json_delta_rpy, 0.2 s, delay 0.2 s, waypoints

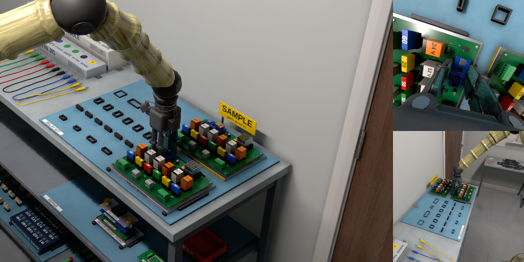R 718 -505 52, 0 0 -100, 100 -6 0, 37. Base. Camera -365 -1565 1147, 63 54 -56, 68 -73 6

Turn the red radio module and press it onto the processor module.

{"arm": {"position": {"x": 0.0, "y": 0.0, "z": 30.0}, "rotation": {"roll": 0.1, "pitch": 0.7, "yaw": 0.2}}, "base": {"forward": -0.1, "left": 0.0, "turn_left": 0.0}}
